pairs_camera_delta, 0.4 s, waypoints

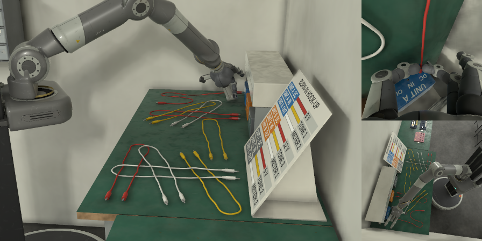R 238 -126 1848, 50 52 70, 7 -83 56, 3, tips 0 -16 158, 30 93 177, 0 11 161, -30 93 177. Base. Camera 560, 0 -94 -35

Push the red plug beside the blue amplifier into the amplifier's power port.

position x=+5 y=+2 z=+1 grip=-3 thumb thumb_x=+0 thumb_y=+10 thumb_z=-6 index index_x=+0 index_y=-1 index_z=+0 middle middle_x=+0 middle_y=-13 middle_z=-8 ring ring_x=+0 ring_y=-1 ring_z=+0 | base forward=+0 left=+0 turn_left=+0.0
